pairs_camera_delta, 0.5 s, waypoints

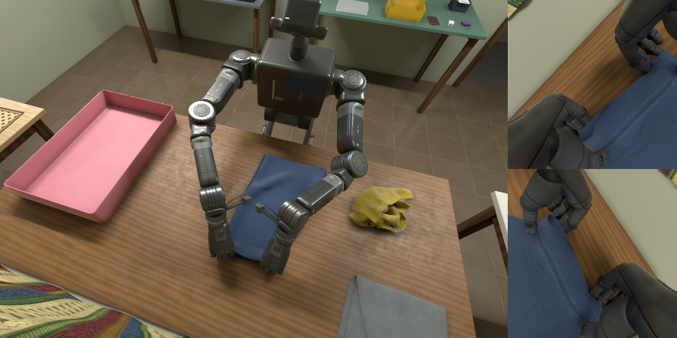R -91 273 847, -4 53 85, 24 83 -50, 18, tips 15 26 125, 21 60 126, 4 58 126, -13 55 122, -28 58 109. L 52 307 827, 0 53 85, 48 -74 46, 19, tips 15 -27 125, 21 -62 126, 4 -59 126, -13 -57 122, -28 -61 109. Base. Camera 870, 2 -57 -82

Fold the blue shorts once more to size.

R: position x=-2 y=-2 z=+4 rotation rx=+0.0 ry=+0.1 rz=+0.0 grip=-18 thumb thumb_x=+0 thumb_y=+5 thumb_z=-1 index index_x=+0 index_y=-11 index_z=+0 middle middle_x=+0 middle_y=-10 middle_z=+0 ring ring_x=+1 ring_y=-8 ring_z=+0 little little_x=+1 little_y=-8 little_z=+0 | L: position x=+2 y=-1 z=+4 rotation rx=+0.0 ry=+0.0 rz=-0.1 grip=-19 thumb thumb_x=+0 thumb_y=-5 thumb_z=-1 index index_x=+0 index_y=+13 index_z=+0 middle middle_x=+0 middle_y=+12 middle_z=-1 ring ring_x=+0 ring_y=+11 ring_z=+0 little little_x=+0 little_y=+10 little_z=+0 | base forward=+0 left=+0 turn_left=+0.0
